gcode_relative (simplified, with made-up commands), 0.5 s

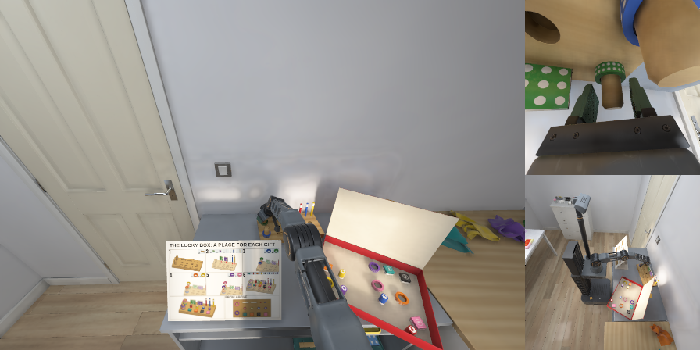R 748 166 71, 38 31 -87, -64 77 0, 50. Base. Camera 30 167 808, 85 1 -53, 1 -100 0

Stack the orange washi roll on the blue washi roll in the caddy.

G91 G1 X-64.2 Y-55.6 Z69.0 A-7.3 B4.9 C1.8 S55.0
